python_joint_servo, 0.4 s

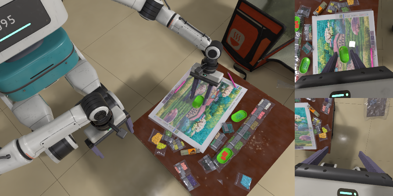R joints 55 5 -82 89 -125 93 -99, 370 47 181, 0 0 -100, 0 -100 0, 128. L joints 16 46 -20 52 76 -69 -101, 404 471 33, 8 -33 -94, -97 -24 0, 52. Torso joints 66. Camera 730 -11 951, -46 29 -84, 66 74 -10
right.servo_j([0.960, 0.082, -1.436, 1.553, -2.181, 1.625, -1.729])
right.gripper.move(0.128)
left.servo_j([0.276, 0.809, -0.343, 0.902, 1.320, -1.205, -1.763])
left.gripper.move(0.052)
torso.move(0.066)

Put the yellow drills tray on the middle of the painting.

left.servo_j([0.189, 0.967, -0.265, 1.163, 1.391, -1.321, -1.614])
left.gripper.move(0.066)
